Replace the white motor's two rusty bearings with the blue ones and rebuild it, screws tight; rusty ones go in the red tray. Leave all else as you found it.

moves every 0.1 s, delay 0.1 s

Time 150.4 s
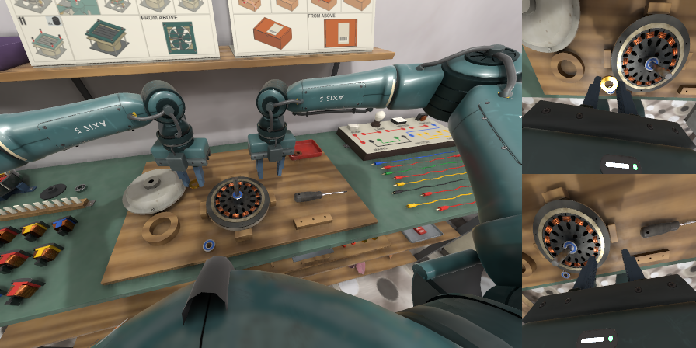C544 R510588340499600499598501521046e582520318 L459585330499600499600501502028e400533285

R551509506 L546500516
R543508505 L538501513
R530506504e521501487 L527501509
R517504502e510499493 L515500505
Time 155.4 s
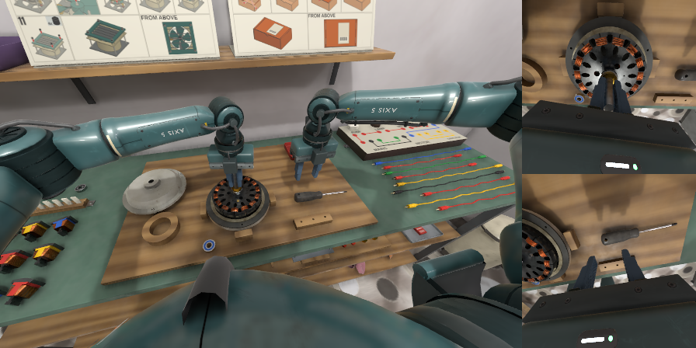C544 R535593343499600499598501521046e601524309 L482594337499600500600501502014e420537295

R461510495 L467485491
R454511494 L457493488
R453512494 L453496486
R452513494 L452497485
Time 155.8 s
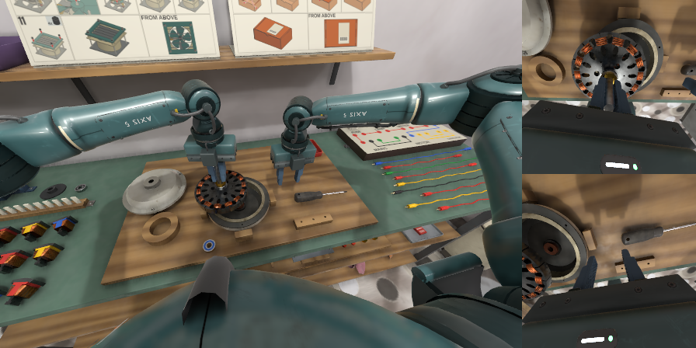C544 R519597341500600499598500521046e589525316 L470587333499600500600501502014e408533290

R452512494e456504514 L452497486
R452512494e455503511 L451497486
R453512494 L451497485
R457512494 L452497485
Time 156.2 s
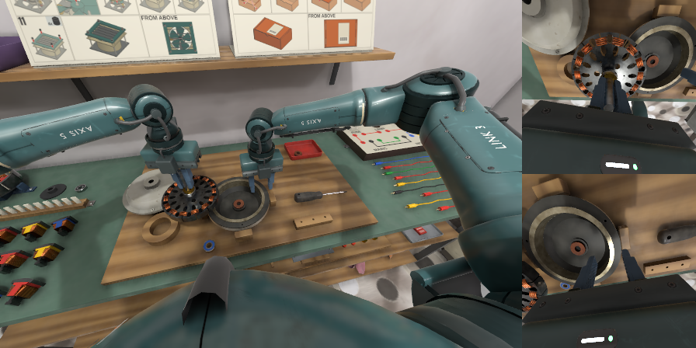C544 R498603339500600499598500521046e569528322 L448587327499600500600501502014e392534278

R463512495 L452496486
R477513497 L452496486
R490513498 L452496486
R498509500 L454497486500500500500e480498464
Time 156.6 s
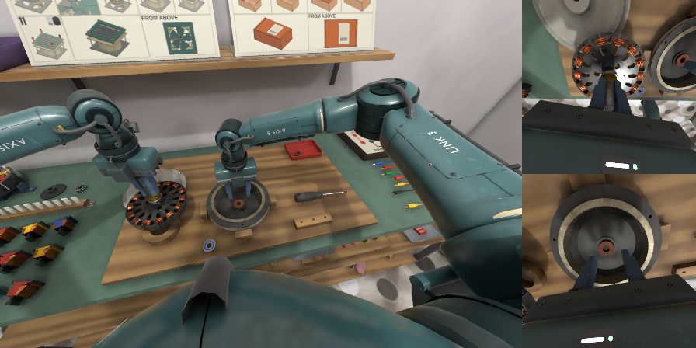C544 R483609337500600499598500521046e555532324 L427587321499600500600501502014e380535264

L457497487e485497469
L467496491e490500478
L479496494e494499485
L492496497
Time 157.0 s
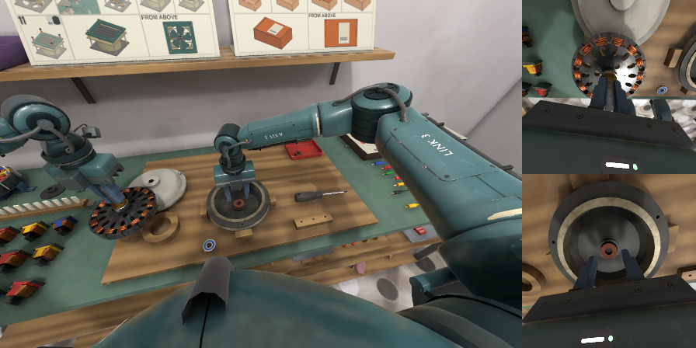C544 R482611337500600499598501521046e554533324 L409587316499600500600501502014e373535251

L498497499
hold
hold
L501496500
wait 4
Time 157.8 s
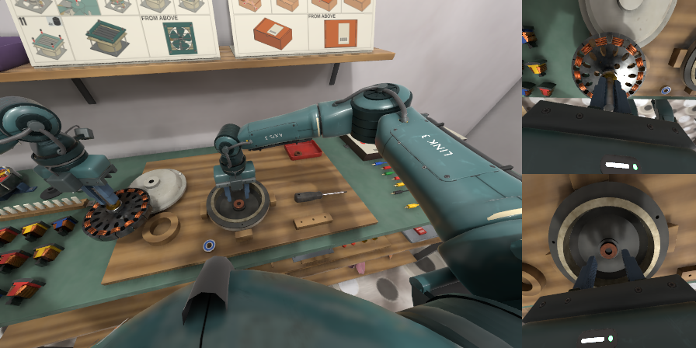C544 R482611337500600499598501521046e554533324 L407587315499600500600501502014e372535249

L501496499
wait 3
R500504499
R500509499
R500514499
R500516500
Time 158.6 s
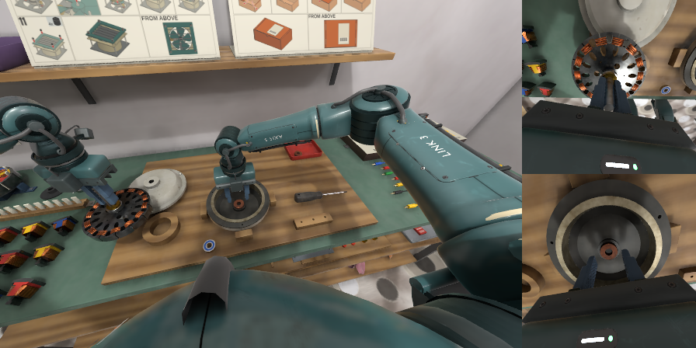C544 R482613337500600499598501521046e553534324 L407587315499600500600501502014e372535249

R500515499
R501511499
R501506499
R500502500
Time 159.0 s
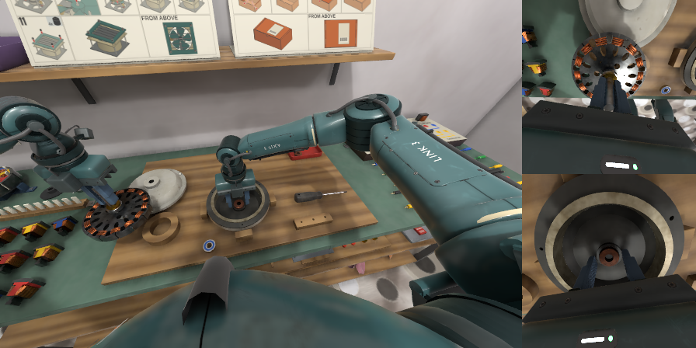C544 R482619336500600499598501521046e552538324 L407587315499600500600501502014e372535249

hold
R500499500501500500478
hold
R500499499500500500500
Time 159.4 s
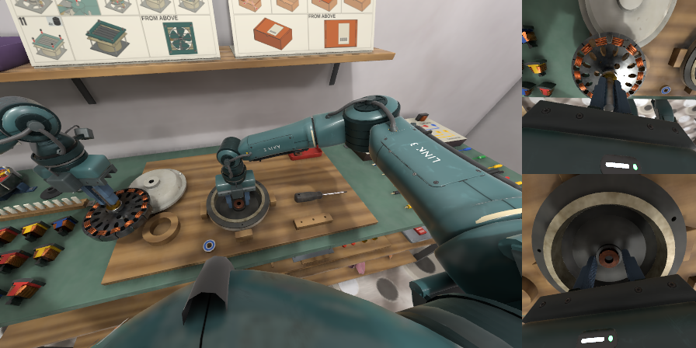C544 R482620337500600500598500521045e552538324 L407587315499600500600501502014e372535249

R500500499
hold
hold
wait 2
R501492500
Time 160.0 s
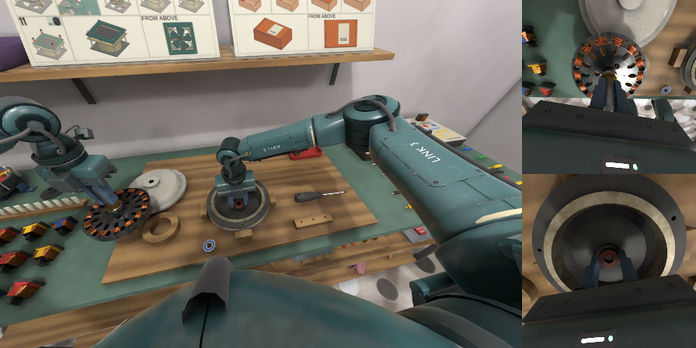C544 R482620337500600500598500521034e552538324 L407587315499600500600501502014e372535249

R501482500
R503472502
R508467507501501500500
R518475517502503500500
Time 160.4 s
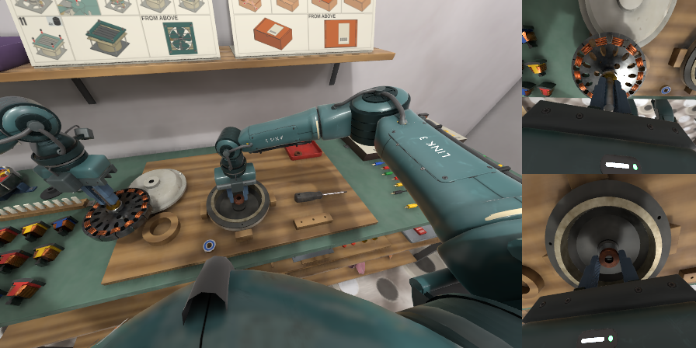C544 R483611337500600500598500521034e554535324 L407587315499600500600501502014e372535249

R528487527503504500500
R535496534504505500500
R538499536505505500500
R539500537505505500500e524498497
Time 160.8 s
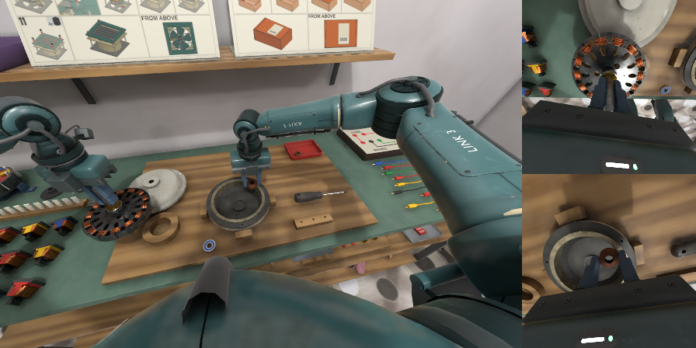C544 R495606349500600505599500515034e563531324 L407587315499600500600501502014e372535249

R539500538505505500500e523499496
R539501538505505500500e520500496
R539502537505505500500
R539502537505505500500
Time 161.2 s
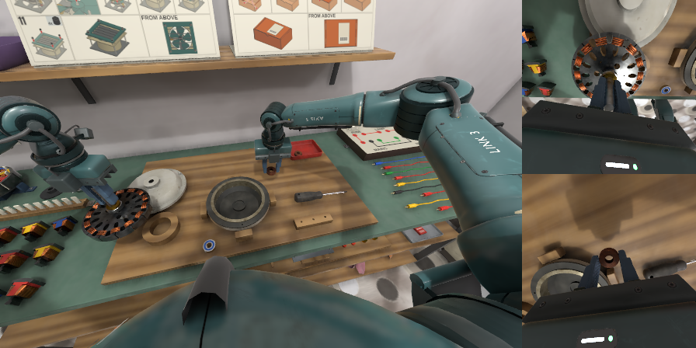C544 R512606366500599512600499507034e573530322 L407587315499600500600501502014e372535249

R539503536505505500500
R539503537505505500500
R539504537505505500500
R539504537505505500500
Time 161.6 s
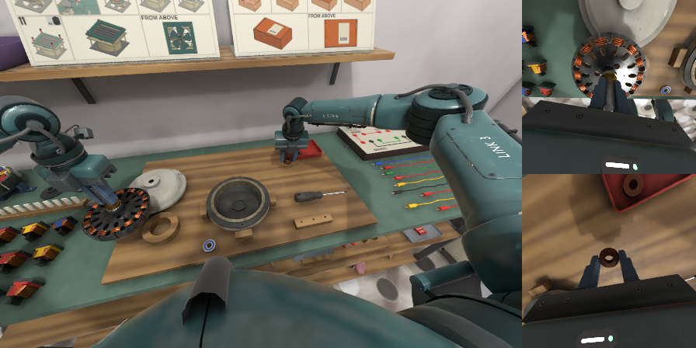C544 R529608382501598519600499500034e579533320 L407587315499600500600501502014e372535249

R538503537505505500500
R538502537505505500500
R538502537505505500500
R536503534505505500500
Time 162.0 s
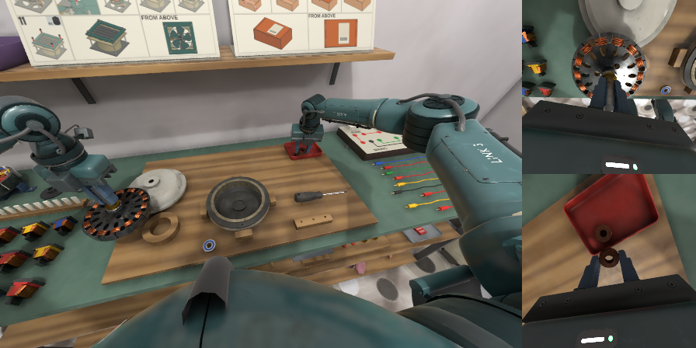C544 R546609399503597525600499492034e580537320 L407587315499600500600501502014e372535249

R531504530504504500500
R521506520503503500500
R510508510
R503506504
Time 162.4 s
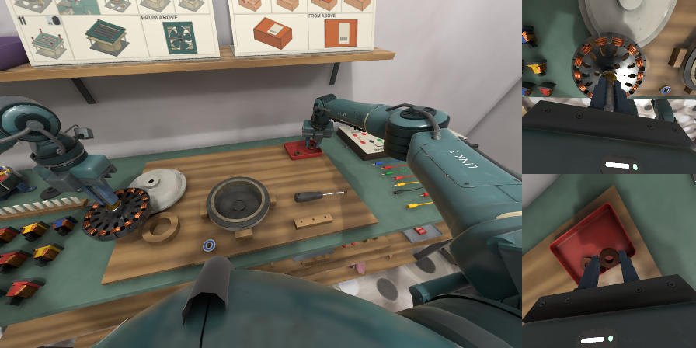C544 R557612410504595530599500487034e574542322 L407587315499600500600501502014e372535249

hold
hold
hold
hold
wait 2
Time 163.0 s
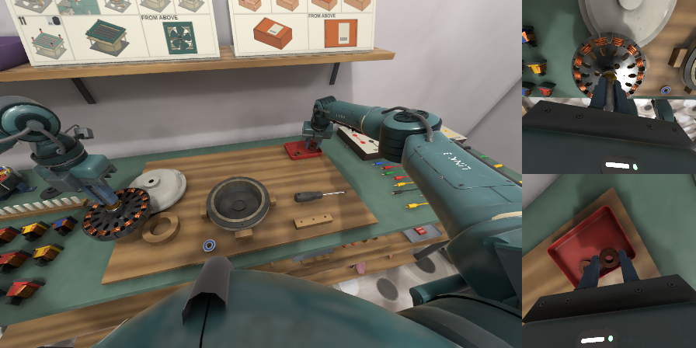C544 R557613410504595530599500487034e572544322 L407587315499600500600501502014e372535249

R501499499
hold
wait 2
R501503499
R502507499
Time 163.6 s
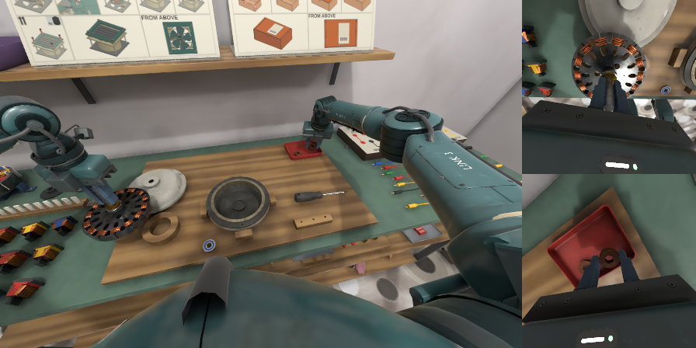C544 R558613410504595530599500487034e573544322 L407587315499600500600501502014e372535249

R502510500
R500512500
R499511500
R500509500501500500511
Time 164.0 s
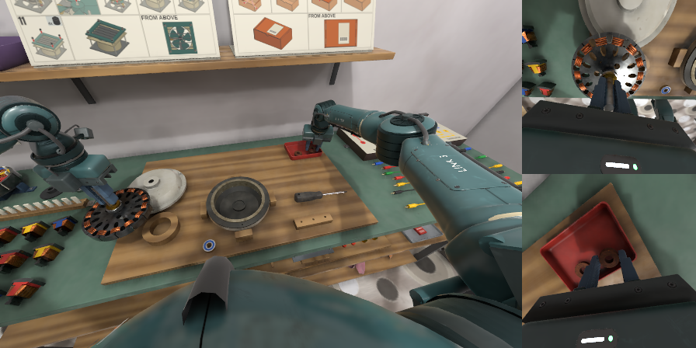C544 R558617410504595530599500487034e571546322 L407587315499600500600501502014e372535249

R500505500
R501501499500500500500
hold
hold
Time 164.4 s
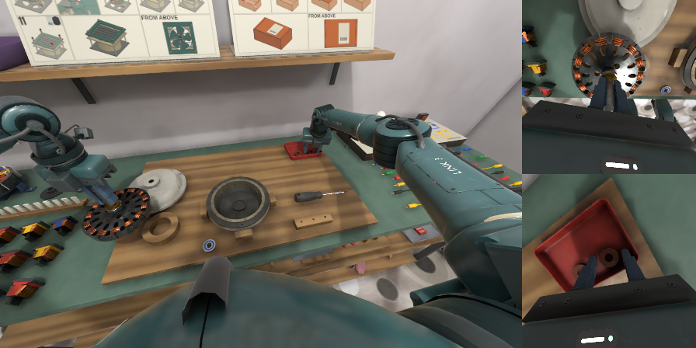C544 R558620410504595530599500487045e571548322 L407587315499600500600501502014e372535249

hold
R500492500
R498484497500499500505
R490481489499497500500
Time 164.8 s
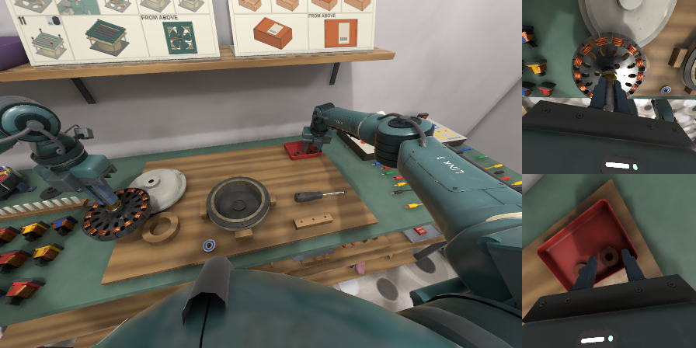C544 R558617410504595530599500487045e571547322 L407587315499600500600501502014e372535249

R482483478498494499500
R473489468498491499500e525478494
R468495462497489499500
R465498459496488499500
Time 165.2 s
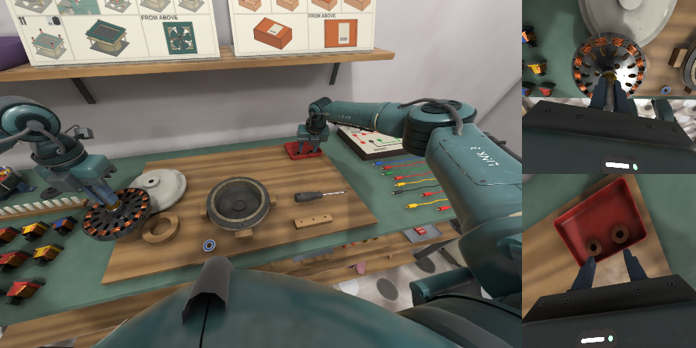C544 R549611400502596528600499497050e581539320 L407587315499600500600501502014e372535249

R464498459496487499500
R464499458496487499500
R464498459496488499500
R465498459496488499500
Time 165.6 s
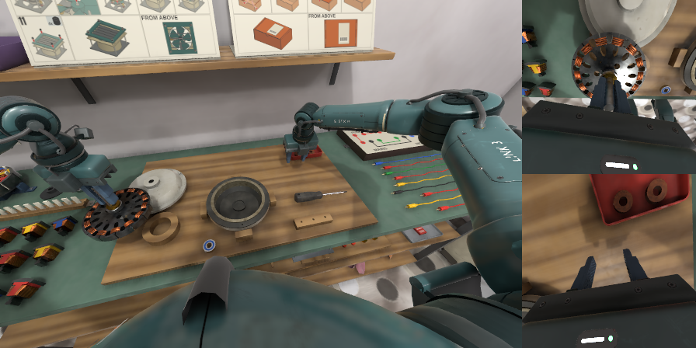C544 R533611382499597523599497516050e585534319 L407587315499600500600501502014e372535249

R464498459497488499500
R465498460497488499500e490491503
R465498459496488498500e487493504
R465498459496488498500e484496505
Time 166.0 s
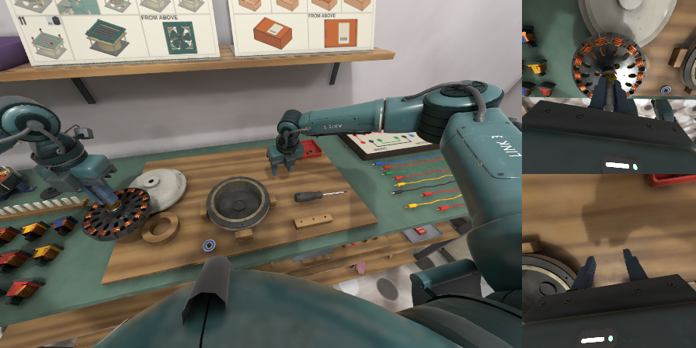C544 R518610364498598519594496534050e583531319 L407587315499600500600501502014e372535249

R465499459497487499500e483497505
R465498459497487499500e480496505
R465498460496488499500
R465498460496488499500
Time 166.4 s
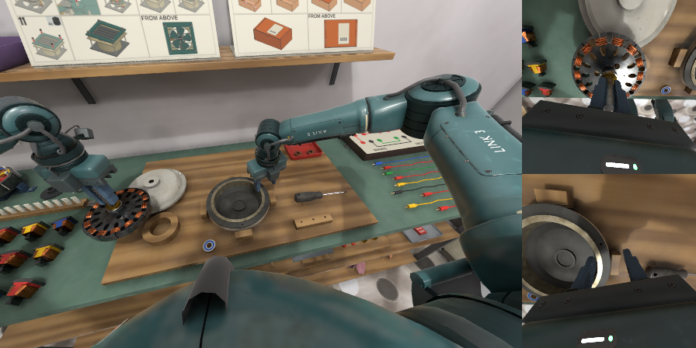C544 R503609347497599513586496551050e575529322 L407587315499600500600501502014e372535249

R465498459496488499500
R465498458497488499500
R466498460497488499500
R466498460497488499500
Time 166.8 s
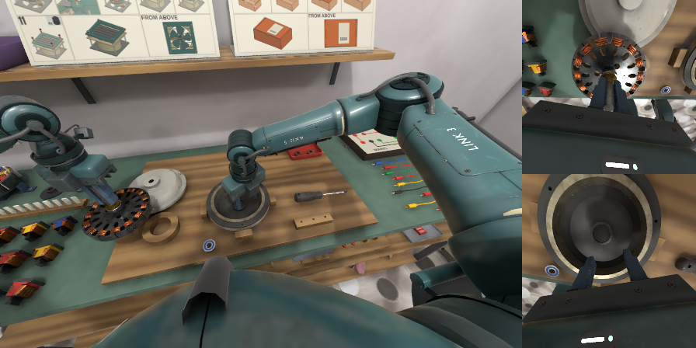C544 R487608329497600508575497566050e563529324 L407587315499600500600501502014e372535249

R466498460496488498500
R465497459496488499500
R467498462497489499500e462501495
R473500468498490499500e467500494
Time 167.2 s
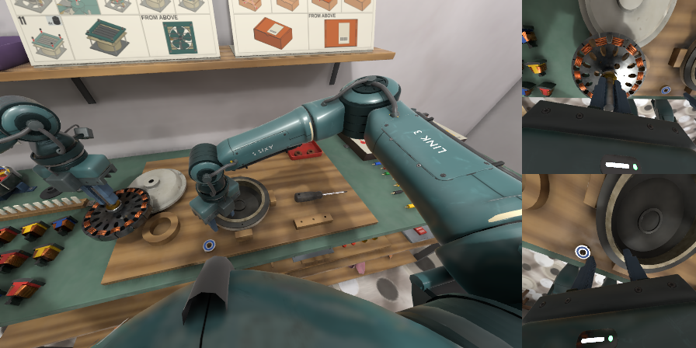C544 R472607311499600502562499578050e547530323 L407587315499600500600501502014e372535249

R480502476498493499500
R488506485498496500500
R494509492499498500500
R498507497
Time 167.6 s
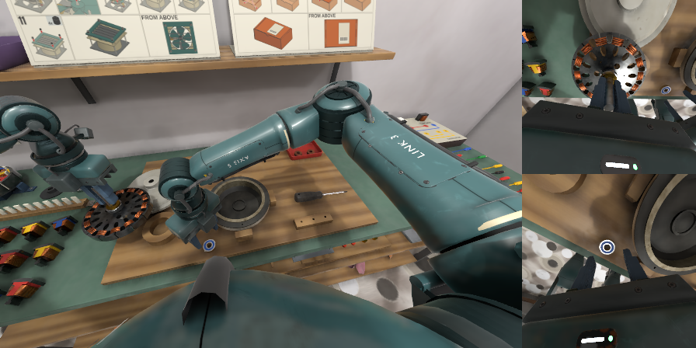C544 R465609302500600499555501584050e535532321 L407587315499600500600501502014e372535249

hold
hold
hold
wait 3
R501505500
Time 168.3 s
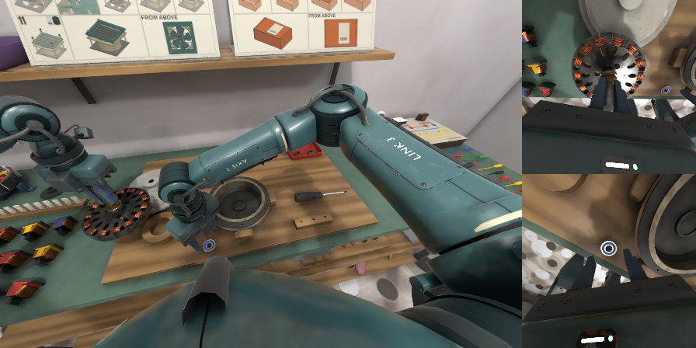C544 R464610302500600499554501584050e534533321 L407587315499600500600501502014e372535249

R501512500
R500519499
R500522499
R501519500
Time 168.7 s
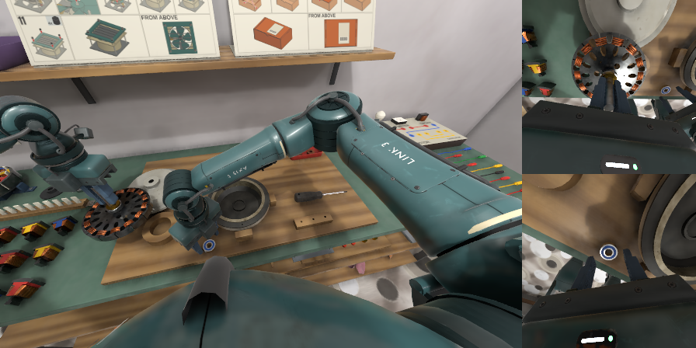C544 R464616302500600499554501584050e533535321 L407587315499600500600501502014e372535249

R501514500
R500508500
R500502499
hold
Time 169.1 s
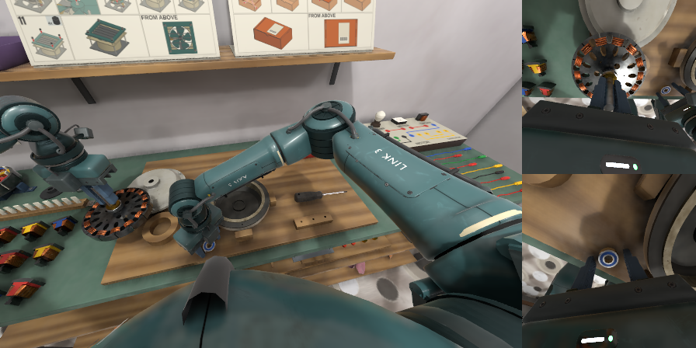C544 R464622302500600499554501584050e533539320 L407587315499600500600501502014e372535249

R500499500500500501473
hold
hold
R501500499
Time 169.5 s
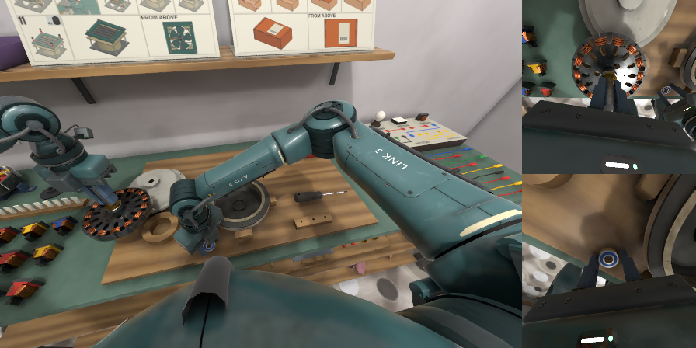C544 R464622302499600499554501584035e533539320 L407587315499600500600501502014e372535249

hold
hold
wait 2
R500492500
R500482500
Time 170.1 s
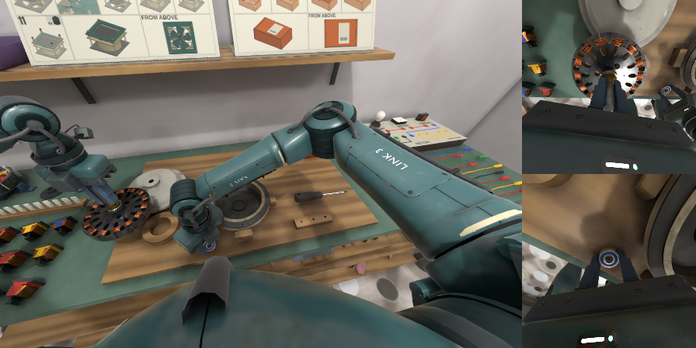C544 R464622302499600499554501584033e533539320 L407587315499600500600501502014e372535249

R500470500
R501464500
R503470504500502500500
R505482509500506499500
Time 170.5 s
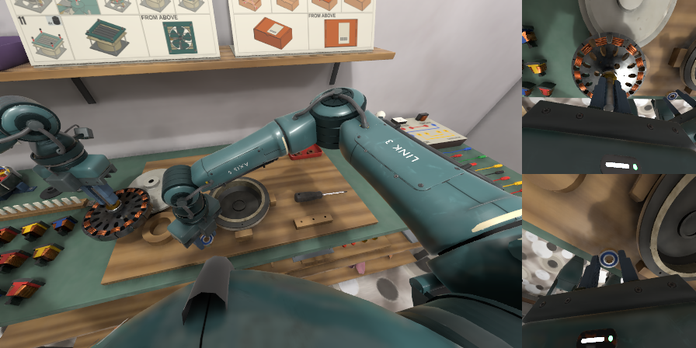C544 R464610302499600499554501584033e535533321 L407587315499600500600501502014e372535249

R511492520500513500500
R516497531500520500500
R520499537500525500500
R521500539500526500500
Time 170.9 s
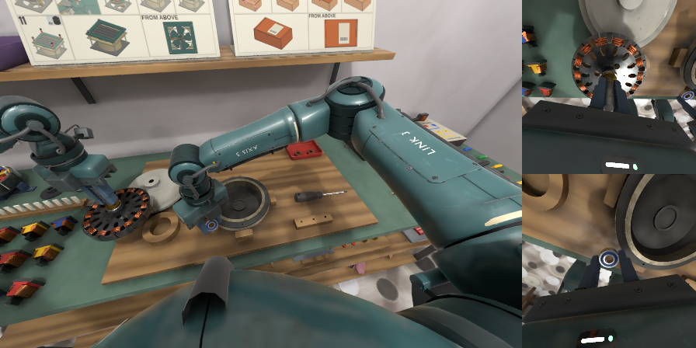C544 R469605310499600499569501572033e541530322 L407587315499600500600501502014e372535249

R522500541501526500500
R521501540500526500500
R519504536500524500500e515499501
R516508529500520500500
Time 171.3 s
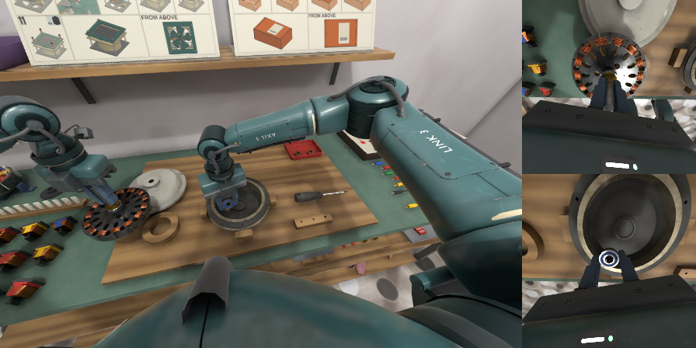C544 R477606328499600499591501540033e551531324 L407587315499600500600501502014e372535249

R510511518501512500500
R505514508500505500500
R501510502
R500503500
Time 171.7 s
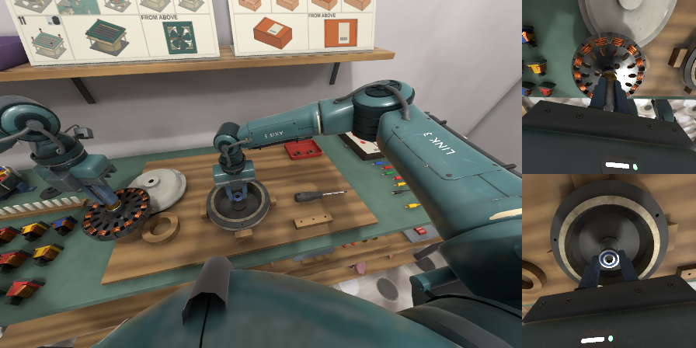C544 R482610337499600499598501521033e554533324 L407587315499600500600501502014e372535249

hold
hold
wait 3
R500506500506500501500
R500513501512500502500
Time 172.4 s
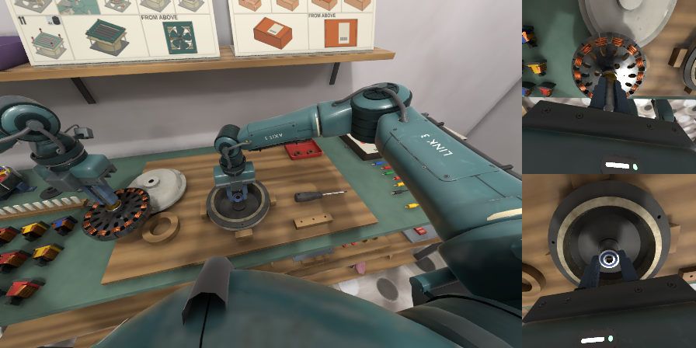C544 R482611337499600499598501521033e554533324 L407587315499600500600501502014e372535249

R500514501514500503500
R500511501513500503500
R500507500509500502500
R500504499504500501500
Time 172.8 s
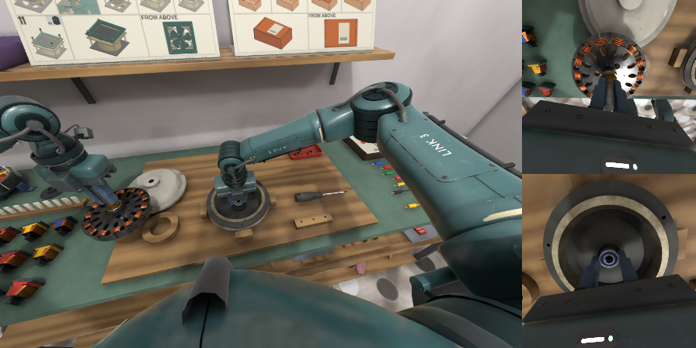C544 R482617337496598518598500521033e554533324 L407587315499600500600501502014e372535249

R501502498501500501500
R501501497
R501500497498500500500
R501500497494500498500
